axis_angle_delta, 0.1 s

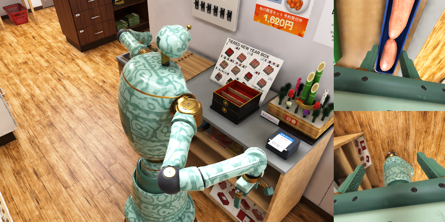R 165 -547 159, 1 0 -100, -94 -34 -1, 110. L 248 728 45, 0 -1 -100, -95 -33 0, 45. Base. Camera -333 -994 1112, 29 71 -65, 91 -41 -4

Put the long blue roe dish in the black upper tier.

right position: 0.0 0.0 0.0
left position: 0.1 -0.1 0.6; rotation: 0.56 -0.79 0.27 0.1; gripper: 3.7
base: 0.0 0.0 0.0
